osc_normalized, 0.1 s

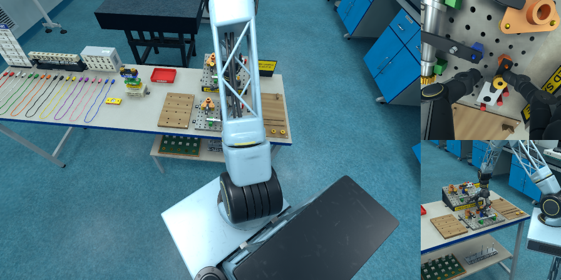R 576 -335 75, 1 0 -100, 94 -33 1, 36, tips 0 -29 176, 30 124 157, 0 30 178, -30 125 157. Camera -4 166 876, 44 -29 -85, -55 -83 0

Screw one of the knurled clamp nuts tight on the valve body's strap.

[-0.024, -0.081, 0.007, 0.000, 0.000, 0.000, 0.57, 0.000, 0.000, 0.000, 0.000, 0.000, 0.000, 0.000, 0.000, 0.000, 0.000, 0.000, 0.000]
